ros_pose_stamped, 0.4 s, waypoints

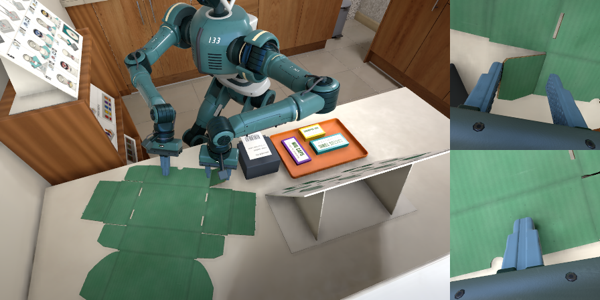R 536 193 18, 41 25 -88, 53 -85 0, 0. L 444 364 59, 5 -7 -100, 58 -81 9, 52. Base. Camera 727 688 717, -44 -45 -78, -67 74 -4
right_pose: {position: {x: 0.5363, y: 0.1926, z: 0.0178}, orientation: {x: -0.932, y: -0.266, z: -0.238, w: 0.067}}
right_gripper: {position: 0.0000}
left_pose: {position: {x: 0.4440, y: 0.3635, z: 0.0590}, orientation: {x: 0.950, y: 0.308, z: 0.014, w: 0.043}}
left_gripper: {position: 0.0519}
base: {forward: 0.0000, left: 0.0000, turn_left: 0.000}

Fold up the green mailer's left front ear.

right_pose: {position: {x: 0.5352, y: 0.1949, z: 0.0029}, orientation: {x: -0.933, y: -0.268, z: -0.229, w: 0.068}}
right_gripper: {position: 0.0002}
left_pose: {position: {x: 0.4737, y: 0.3250, z: 0.0797}, orientation: {x: 0.947, y: 0.304, z: 0.033, w: 0.098}}
left_gripper: {position: 0.0501}
base: {forward: 0.0000, left: -0.0001, turn_left: 0.000}
